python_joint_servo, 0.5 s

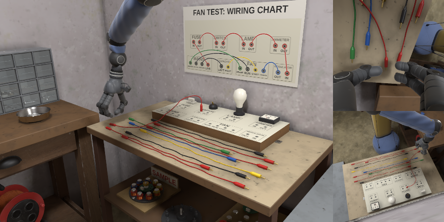R joints 81 11 -110 77 -64 7 -25, 763 76 55, -15 11 -98, -99 -3 15, 28, tips 0 -26 159, 15 24 161, -15 25 161. Torso joints 914. Base. Camera -95 -907 496, 75 58 -32, 60 -80 -4
arm.servo_j([1.418, 0.190, -1.925, 1.336, -1.120, 0.122, -0.435])
arm.gripper.move(0.028)
arm.move_thumb(0.000, -0.026, 0.159)
arm.move_index(0.015, 0.024, 0.161)
arm.move_middle(-0.015, 0.025, 0.161)
torso.move(0.914)
base.move(0.000, 0.000, 0.000)

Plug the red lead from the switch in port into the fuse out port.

arm.servo_j([1.415, 0.180, -1.935, 1.327, -1.118, 0.114, -0.449])
arm.move_middle(-0.015, 0.026, 0.161)
base.move(0.000, 0.000, 0.001)
